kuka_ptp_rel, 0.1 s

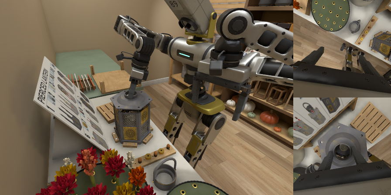R joints 114 7 -101 99 -82 87 -62, 410 14 231, 26 -14 -95, -48 -88 0, 57. L joints 149 80 -119 119 -67 111 -126, 306 352 311, 0 1 -100, 22 -98 -1, 110. Torso joints 423. Base. Camera 654 588 546, -43 -76 -48, -87 49 0

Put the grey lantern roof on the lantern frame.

R: PTP_REL {A1 -0.11, A2 0.10, A3 -0.12, A4 0.14, A5 -0.15, A6 -0.12, A7 0.06}
R: GRIP(43.9)
